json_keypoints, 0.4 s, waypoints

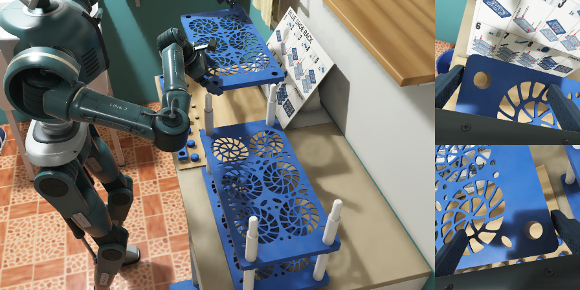R 470 30 294, 58 26 -77, 11 -96 -24, 110. L 594 429 295, 53 -12 -84, 15 -96 23, 110. Base. Camera 390 -1112 1086, 5 73 -69, 100 -8 -1
{"right": {"points": [400.0, -1.4, 386.2, 462.2, 92.7, 309.5, 477.1, -32.5, 278.0]}, "left": {"points": [531.1, 443.9, 395.7, 603.9, 366.7, 309.9, 584.8, 491.7, 279.7]}, "base": [0.0, 0.0, 0.000]}

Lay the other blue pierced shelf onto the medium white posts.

{"right": {"points": [378.4, -48.1, 465.7, 438.9, 49.4, 391.9, 457.5, -74.7, 357.8]}, "left": {"points": [511.9, 382.9, 475.5, 583.8, 303.5, 390.9, 564.7, 427.9, 358.0]}, "base": [-0.2, 0.1, 0.000]}
